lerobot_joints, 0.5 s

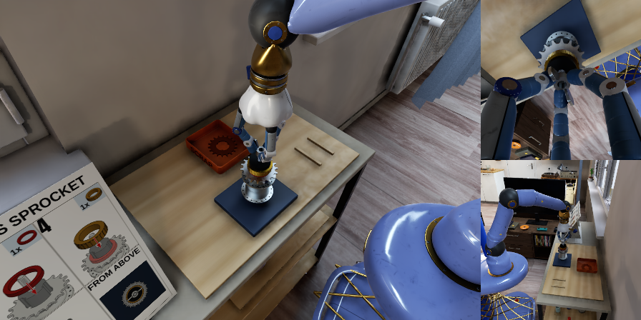R joints 30 22 51 100 -18 67 -168, 486 83 184, 0 1 -100, -97 -25 0, 14, tips 0 -14 146, 14 9 147, -13 8 146. Torso joints 404. Camera 311 477 635, 32 -58 -75, -86 -51 2
{"j1.pos": 30.0, "j2.pos": 22.0, "j3.pos": 51.4, "j4.pos": 99.6, "j5.pos": -18.0, "j6.pos": 67.0, "j7.pos": -167.8, "grip.pos": 10, "thumb_x.pos": 0.0, "thumb_y.pos": -14.1, "thumb_z.pos": 146.4, "index_x.pos": 14.1, "index_y.pos": 8.6, "index_z.pos": 147.2, "middle_x.pos": -12.9, "middle_y.pos": 7.6, "middle_z.pos": 145.7, "t1.pos": 404.2}

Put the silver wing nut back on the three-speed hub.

{"j1.pos": 29.5, "j2.pos": 22.8, "j3.pos": 50.9, "j4.pos": 100.9, "j5.pos": -18.9, "j6.pos": 65.1, "j7.pos": -167.1, "grip.pos": 0, "thumb_x.pos": 0.0, "thumb_y.pos": -5.3, "thumb_z.pos": 142.6, "index_x.pos": 1.1, "index_y.pos": 0.6, "index_z.pos": 140.2, "middle_x.pos": -2.5, "middle_y.pos": 3.1, "middle_z.pos": 140.1, "t1.pos": 404.2}
